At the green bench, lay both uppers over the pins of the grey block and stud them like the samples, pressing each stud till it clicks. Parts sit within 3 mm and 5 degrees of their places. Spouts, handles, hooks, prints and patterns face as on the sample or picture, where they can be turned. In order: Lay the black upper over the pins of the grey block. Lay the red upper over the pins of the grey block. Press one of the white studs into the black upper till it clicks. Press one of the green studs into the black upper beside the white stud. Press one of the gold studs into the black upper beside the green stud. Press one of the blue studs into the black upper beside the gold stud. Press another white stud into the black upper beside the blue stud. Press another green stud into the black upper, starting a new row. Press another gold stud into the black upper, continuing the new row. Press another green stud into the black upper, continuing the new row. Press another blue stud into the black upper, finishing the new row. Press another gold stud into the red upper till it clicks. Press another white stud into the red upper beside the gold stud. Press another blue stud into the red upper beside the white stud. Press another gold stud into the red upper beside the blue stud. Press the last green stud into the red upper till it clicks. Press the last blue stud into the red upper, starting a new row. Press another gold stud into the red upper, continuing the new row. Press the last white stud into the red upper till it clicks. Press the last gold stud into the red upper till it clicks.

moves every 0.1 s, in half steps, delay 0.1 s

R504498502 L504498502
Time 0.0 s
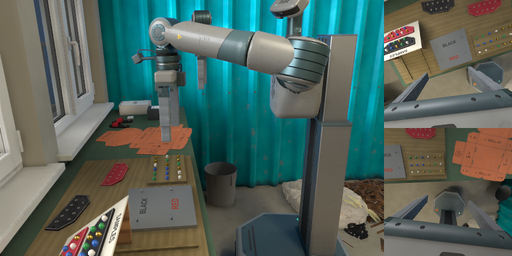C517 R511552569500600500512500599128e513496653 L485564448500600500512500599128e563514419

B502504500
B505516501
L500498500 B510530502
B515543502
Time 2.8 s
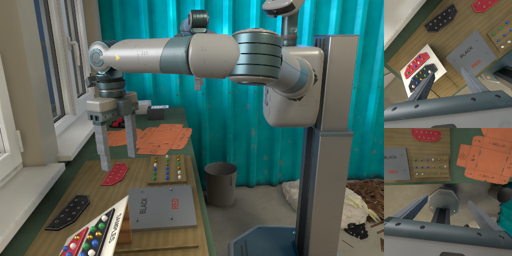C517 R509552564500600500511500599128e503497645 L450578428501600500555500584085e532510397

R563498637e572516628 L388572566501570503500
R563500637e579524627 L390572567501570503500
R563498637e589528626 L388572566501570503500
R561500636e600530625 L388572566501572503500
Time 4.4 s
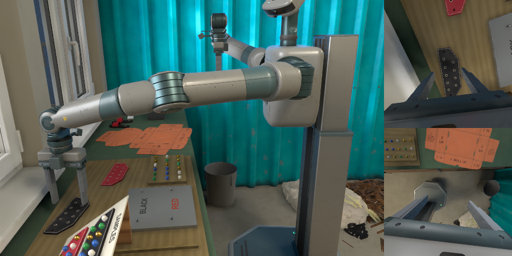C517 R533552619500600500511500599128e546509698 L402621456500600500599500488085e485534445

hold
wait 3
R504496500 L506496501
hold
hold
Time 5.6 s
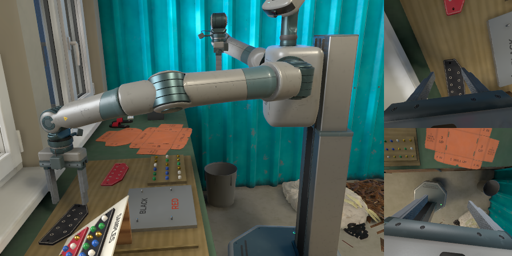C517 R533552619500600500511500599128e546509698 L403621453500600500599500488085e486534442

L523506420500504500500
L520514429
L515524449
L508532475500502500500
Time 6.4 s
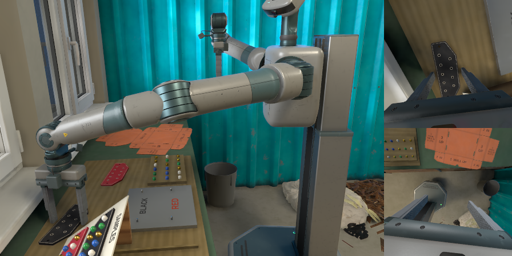C517 R533551619500600500511500599128e546509698 L407629440500600500599500486085e489539436

hold
L502498501500500500477
L502498501
hold
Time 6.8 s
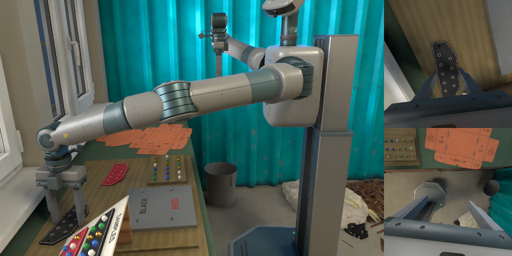C517 R533551619500600500511500599128e546509698 L406629439500600500599500486069e489539436

hold
L504482502e500486504
L504452502
L513418505500498500500
L532396512500496500500
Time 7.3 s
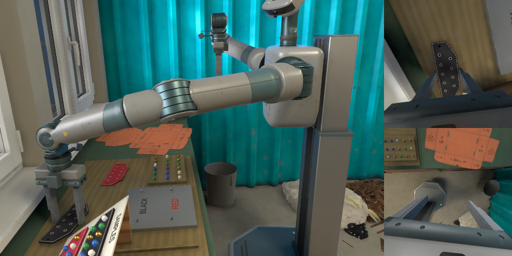C517 R533552619500600500511500599128e546509698 L406625440500600500599500486069e490535435

L559404525500490500500
L588434538500486500500e556436425
L610464549501480498500e563448424
L625486554501478498500e567460426
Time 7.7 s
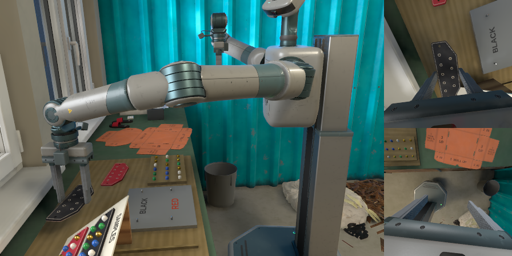C517 R534551619500600500511500599128e546509698 L416611444499600499600501492069e499523422

L628500558503478499500e559474436
L624516556503480499500e552490446
L608532548502486496500e537502463
L577550534502492496500e516516481
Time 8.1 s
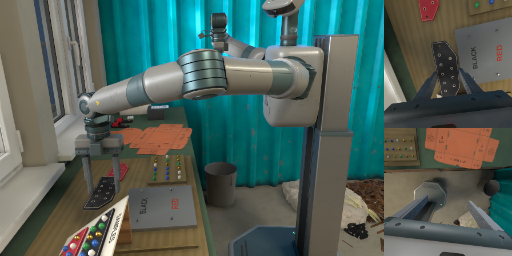C517 R534551619500600500511500599128e546509698 L437611453499600500600501504069e509519411

L544552520e499518497
L521540508501498498500
hold
L504506502
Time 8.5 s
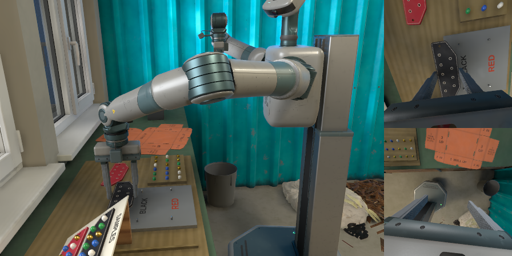C517 R533551619500600500511500599128e546509698 L444619456500600500600500507069e510521411

hold
L502500501
hold
hold
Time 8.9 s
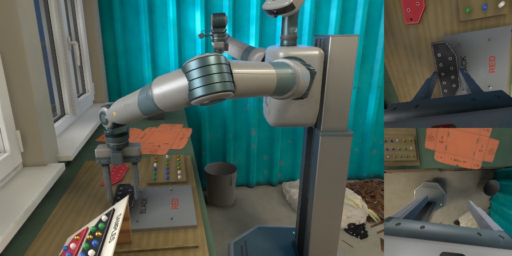C517 R533551619500600500511500599128e546509698 L444620456500600500600500507069e510522411

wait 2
L524498501
L546500503
L566504502e535516466
L573506501e539522464
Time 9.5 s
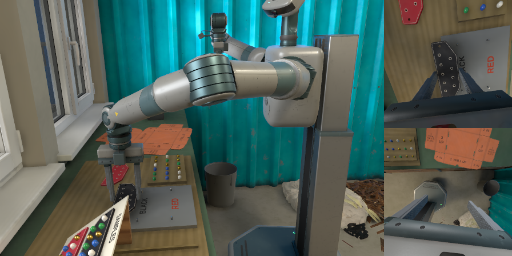C517 R533551619500600500511500599128e546509698 L447620457500600500600500507069e511522409

L566510502e534526468
L550514503e521516481
L530514502
L513512502
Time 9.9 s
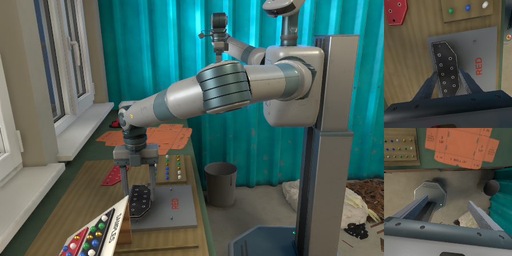C517 R534551619500600500511500599128e546509698 L459622457500600500600500507069e518526403

L504512500
L502512501
L502512501
L502512501
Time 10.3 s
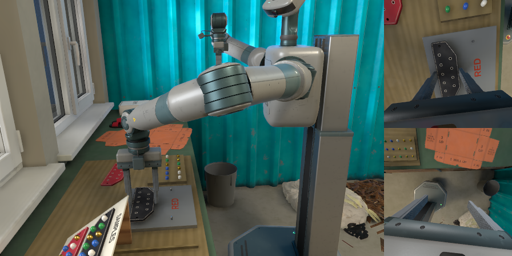C517 R533551619500600500511500599128e546509698 L459624457500600500600500507069e518526403

hold
hold
hold
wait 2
L502500501500500500516
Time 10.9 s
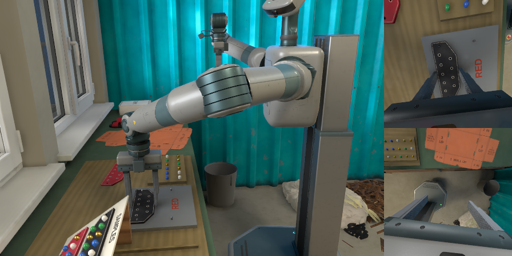C517 R533551619500600500511500599128e546509698 L459626457500600500600500507069e518527403

hold
hold
hold
L501484503
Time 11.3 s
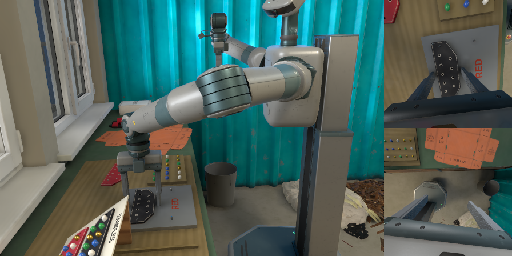C517 R533551619500600500511500599128e546509698 L459626457500600500600500507085e517527403

L499460506
L487444525
L472444555499504502500
R502500501 L454460587
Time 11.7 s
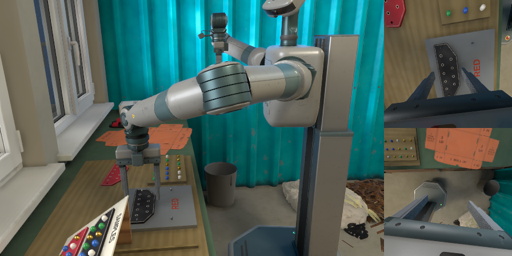C517 R534551619500600500511500599128e546509698 L458620459500600500600500507085e518526403

L440478609500506500500e411480587
L434490617500506500500
L432496620500506500500
L434498621500506500500
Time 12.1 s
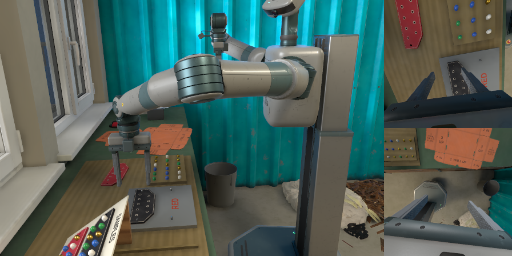C517 R533552619500600500511500599128e546509698 L446617479500600500600500503085e501522420

L436498622502506501500e420504614
L434498621501506503500e427502618
L434498621501506503500
L434498621501506503500
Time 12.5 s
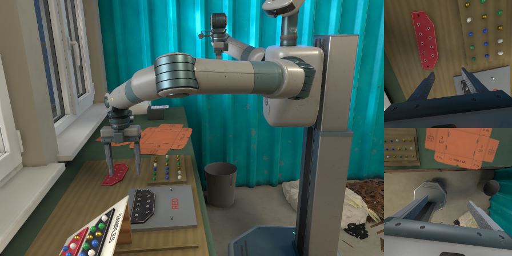C517 R533552619500600500511500599128e546509698 L435617500500600500600500499085e488522439

L434500621501506503500
L441510607501506503500
L456524583
L472528551
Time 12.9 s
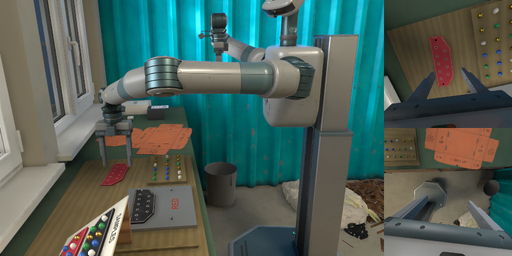C517 R533552619500600500511500599128e546509698 L425618517500600500600500496085e482525454

L486522524
Le495506518
L500504500500500500500
hold
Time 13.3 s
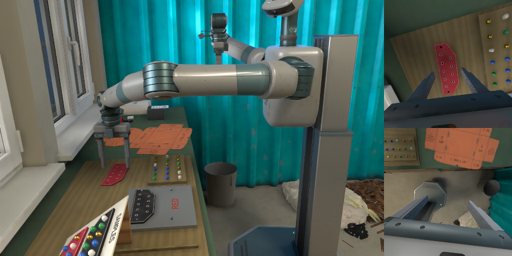C517 R533552619500600500511500599128e546509698 L423621522500600500600500496085e479528462

hold
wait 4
L502500496
hold
hold
